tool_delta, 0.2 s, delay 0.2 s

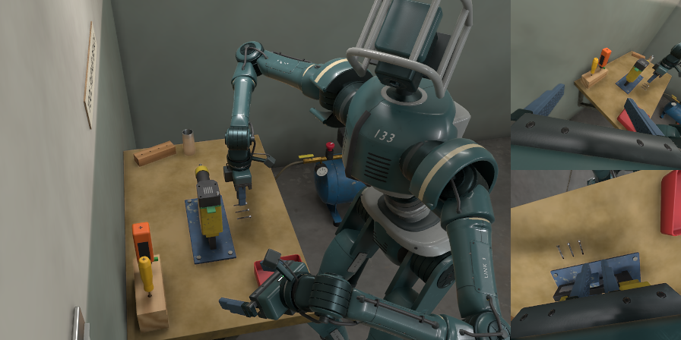R -52 1029 1214, 1 100 0, 20 0 -98, 20. L -25 810 701, -66 50 56, 64 -1 77, 110. Base. Camera 1147, -1 61 79, 100 1 0

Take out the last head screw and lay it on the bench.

R469538418500500500500 L500500500 B500500500
